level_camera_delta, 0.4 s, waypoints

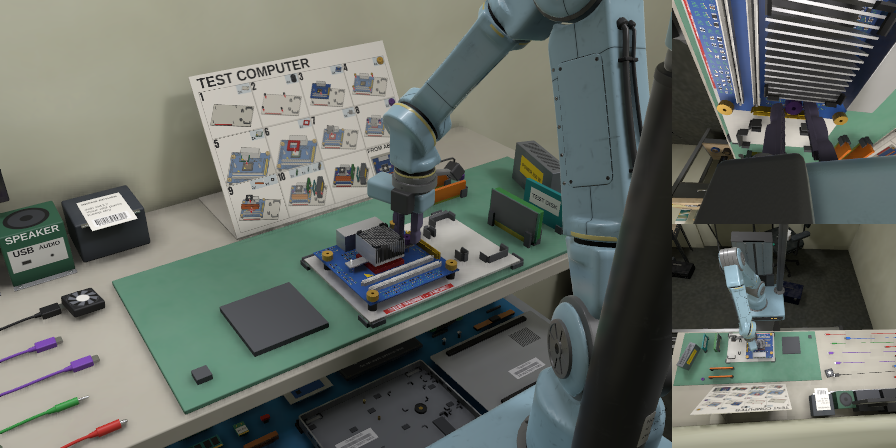R 112 556 919, 0 100 0, -78 0 62, 20. Base. Camera 625, -1 50 86, 100 2 0

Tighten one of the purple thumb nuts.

R502502508500407501500
